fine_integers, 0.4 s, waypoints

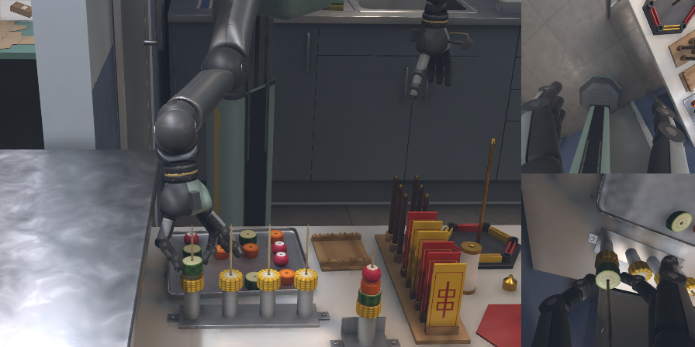R 390 -843 128, 24 -12 -96, 44 90 0, 33, tips 0 -27 145, 23 84 143, 0 24 146, -23 82 144. L 481 -61 280, 0 0 -100, 0 -100 0, 126, tips 0 76 145, 23 -74 147, 0 -74 147, -23 -74 147. Base. Camera 1195 -1807 855, -52 75 -41, 82 57 2
38950,-84266,12760,6452,28074,-871,3322,0,-2664,14471,2303,8407,14308,0,2427,14614,-2303,8198,14380,48106,-6140,28000,-31412,-3,34,12610,0,7575,14485,2303,-7409,14653,0,-7409,14653,-2303,-7409,14653,0,0,0

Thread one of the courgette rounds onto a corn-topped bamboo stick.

38937,-84293,11785,6414,27995,-929,1836,0,-1850,14263,2303,8780,14031,0,1184,14278,-2303,8162,14399,48113,-6158,27995,-31420,-3,19,12610,0,7576,14485,2303,-7410,14652,0,-7410,14652,-2303,-7410,14652,0,-9,-1
